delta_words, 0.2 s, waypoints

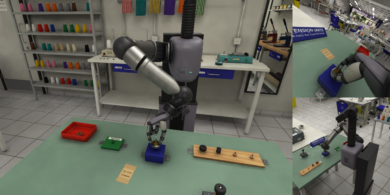R 34 426 540, -5 91 -40, -100 -3 4, 12, tips 14 22 105, 13 55 106, 5 38 54, -8 36 48. Base. Camera 501, 0 42 91, 100 0 0

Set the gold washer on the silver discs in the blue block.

R up 17 open 5t500496500i500505500m500500502r500500501 B500500500
